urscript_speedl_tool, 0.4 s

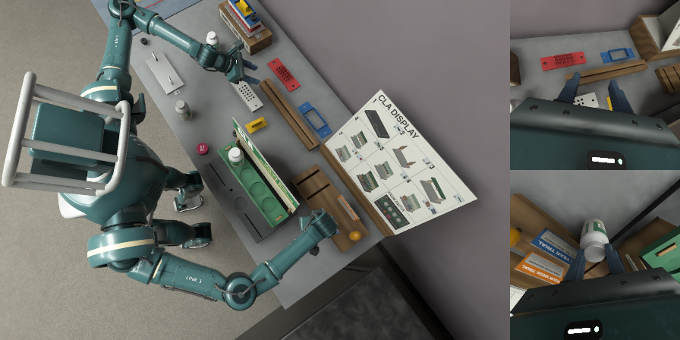R 195 1080 116, 0 99 14, -100 0 -2, 35. L -8 977 661, 75 65 9, 13 -1 -99, 52. Base. Camera 2005, -1 96 28, 100 1 0

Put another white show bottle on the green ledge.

speedl(in_tool([0.018, -0.017, -0.063, -0.08, 0.00, -0.56]), a=5) # right
rq_move(255) # right
speedl(in_tool([0.000, 0.000, 0.000, 0.00, 0.00, 0.00]), a=5) # left
rq_move(135) # left
set_base([0.000, 0.000, 0.000])
